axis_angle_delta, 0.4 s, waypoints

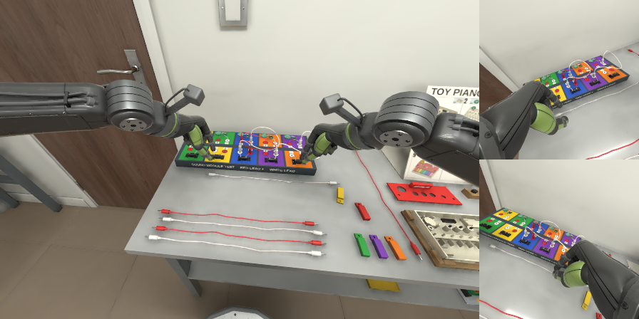R 471 -127 155, 0 37 -93, 100 0 0, 0, tips 15 43 124, 17 55 126, 7 44 68, -10 42 60, -22 40 54. L 468 121 162, 1 -39 -92, -100 -1 0, 10, tips 15 -29 124, 15 -65 125, 6 -43 74, -10 -40 66, -21 -39 59. Base. Head 6 42. Camera 105 6 468, 74 8 -67, 10 -100 0

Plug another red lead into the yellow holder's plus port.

right position: 0.0 0.2 0.0; gripper: 0.0; thumb: 0.0 0.3 -0.1; index: 0.1 -0.2 -0.1; middle: 0.0 0.0 -0.1; ring: 0.0 0.0 0.0; little: 0.0 0.0 0.0
left position: 0.0 0.2 0.0; rotation: -0.98 -0.19 -0.03 0.1; gripper: 1.1; thumb: 0.0 0.1 0.1; index: 0.0 0.0 0.0; middle: 0.0 0.0 0.0; ring: 0.0 0.0 0.0; little: 0.0 0.0 0.0
base: -0.4 6.5 0.1
